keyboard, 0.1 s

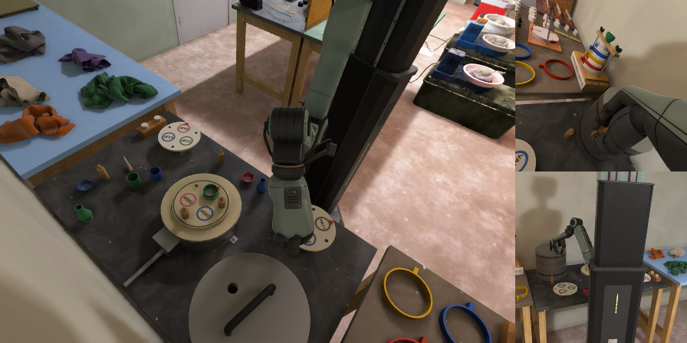R 119 561 266, 1 100 -1, 10 -1 -100, 10, tips 20 39 148, 30 61 150, 8 74 150, -14 52 67. Base. Camera 816, 6 78 63, 100 -8 0

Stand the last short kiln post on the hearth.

> a17 f1 w15 e3 x10
